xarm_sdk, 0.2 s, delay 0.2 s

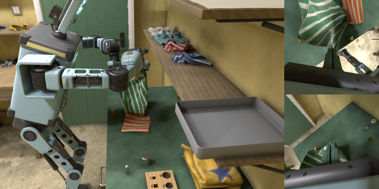R 547 140 1026, 29 55 -78, 89 -46 0, 2. L 378 167 975, 11 -43 -90, -63 -73 27, 2. Base. Camera 393 -1240 1600, 9 88 -47, 99 -10 0
right.set_servo_cartesian([546.9, 139.9, 1025.8, 179.9, -38.6, 62.7])
right.set_gripper_position(15)
left.set_servo_cartesian([377.9, 166.7, 974.8, 163.4, -20.4, -35.2])
left.set_gripper_position(14)
base.move(0.0, 0.0, 0.0)

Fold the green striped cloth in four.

right.set_servo_cartesian([535.0, 124.7, 1069.5, 180.1, -38.2, 59.3])
right.set_gripper_position(2)
left.set_servo_cartesian([377.9, 166.2, 983.0, 164.3, -22.1, -38.1])
left.set_gripper_position(4)
base.move(-0.1, -0.2, 0.0)
